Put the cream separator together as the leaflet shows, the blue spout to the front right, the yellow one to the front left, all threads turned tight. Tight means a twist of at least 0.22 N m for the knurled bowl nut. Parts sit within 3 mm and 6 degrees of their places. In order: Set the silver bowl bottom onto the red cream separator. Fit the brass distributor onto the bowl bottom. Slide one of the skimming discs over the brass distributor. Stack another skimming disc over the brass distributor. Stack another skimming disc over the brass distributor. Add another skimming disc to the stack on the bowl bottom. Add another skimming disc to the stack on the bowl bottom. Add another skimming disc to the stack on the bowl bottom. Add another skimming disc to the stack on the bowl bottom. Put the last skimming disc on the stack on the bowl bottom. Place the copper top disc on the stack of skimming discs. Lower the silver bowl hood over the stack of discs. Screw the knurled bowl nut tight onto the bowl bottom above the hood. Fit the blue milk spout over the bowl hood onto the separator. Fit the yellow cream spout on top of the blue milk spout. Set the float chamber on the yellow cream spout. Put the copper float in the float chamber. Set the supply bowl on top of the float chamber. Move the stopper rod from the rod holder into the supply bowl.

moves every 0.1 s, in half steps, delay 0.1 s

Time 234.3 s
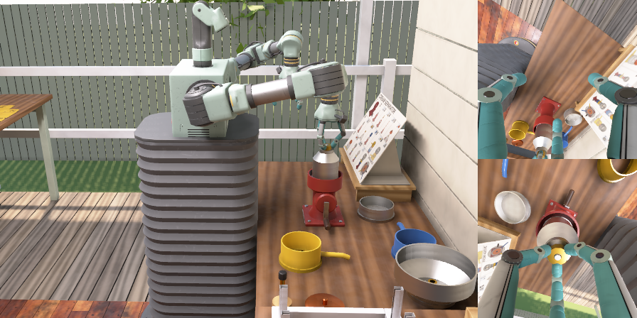C521 R571644654500600500402500520026t500480645i519510646m482510646e555573586 L547628737500600500554500584108t500562647i554469647m446469647e512590794

R497496497500548500500t500523487i470485480m531483478
R497496497500546500500t500518491i476489486m525486485
R496496498500546500500t500520490i474488485m526484483
R497496497500548500500t500522488i470487481m529482480
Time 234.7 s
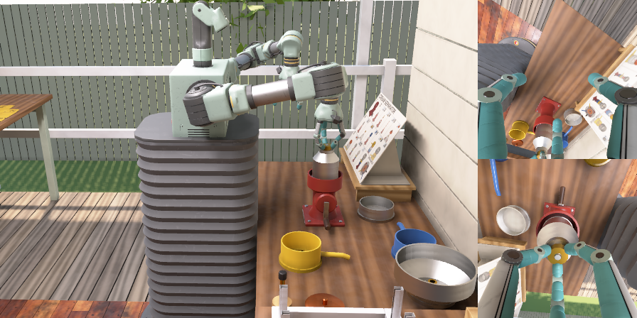C521 R571644654500600500411500546026t500480646i520510646m482511646e555574586 L548628737500600500554500584108t500562647i554469647m446469647e512590794

R497498497500548500500t500525486i467485478m531480477
R497496497500548500500t500526485i465484476m532479475
R495496496500548500500i465485476
R495496496500546500500i464486476m530477476
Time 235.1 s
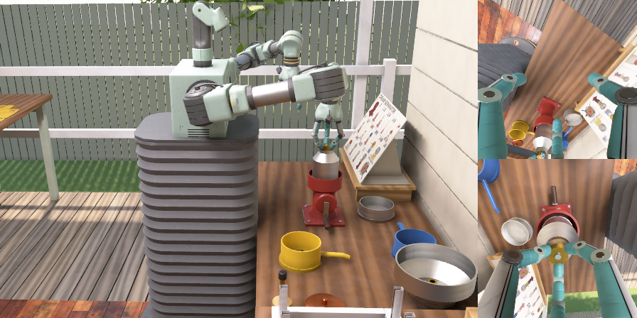C521 R571644654500600500427500568026t500480645i521509646m484513646e555576585 L547628737500600500554500584108t500562647i554469647m446469647e512590794

R495496496500538500500
R495496496500528500500i463488476m527474476
R495496496498522499500
R495496496500518500500
